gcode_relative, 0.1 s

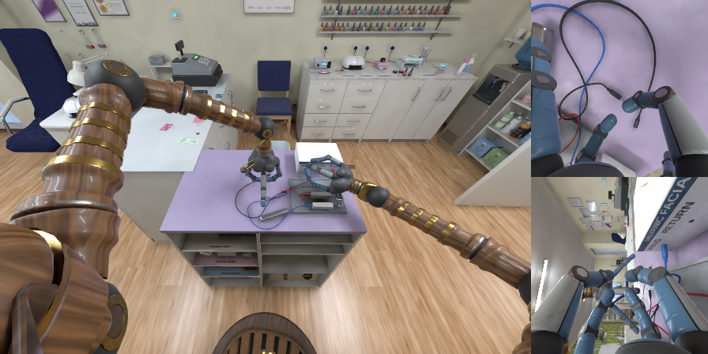R 747 -81 130, 44 90 0, -64 31 -71, 35, tips 0 -27 179, 27 0 179, 0 27 179, -27 0 179. L 699 125 52, 0 1 -100, -16 99 1, 20, tips 0 20 163, 144 0 159, 0 -20 163, -146 0 157. Base. Camera 117 13 701, 68 12 -72, 17 -98 0

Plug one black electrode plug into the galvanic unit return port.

T1 G91 G1 X-0.1 Y0.5 Z0.0 A0.0 B0.0 C0.0 S34.0
T2 G91 G1 X0.4 Y0.6 Z0.0
